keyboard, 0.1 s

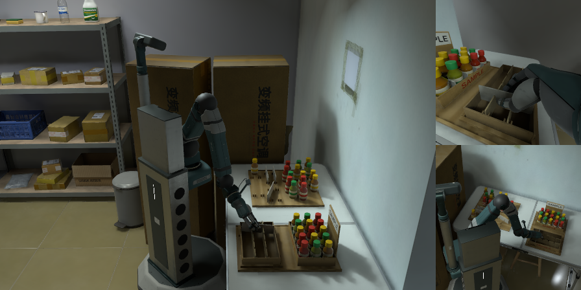R 149 998 1370, 61 78 -13, -4 -13 -99, 18, tips 15 30 124, 21 64 125, 4 64 125. Base. Camera 1063, -1 41 91, 100 2 0

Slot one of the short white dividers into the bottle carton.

> r5 x1
